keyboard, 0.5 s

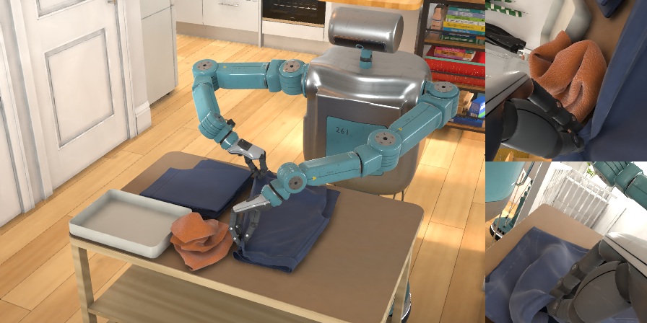R 59 969 1730, 31 95 8, 81 -23 -54, 0, tips 14 34 124, 21 47 124, 4 46 125. L -5 993 1402, -18 90 -40, 98 13 -15, 0, tips 15 -37 126, 23 -51 126, 5 -50 127. Base. Camera 1829, 0 47 88, 100 0 0

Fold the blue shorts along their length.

R> d19 r23 s26 k3 q1 j6
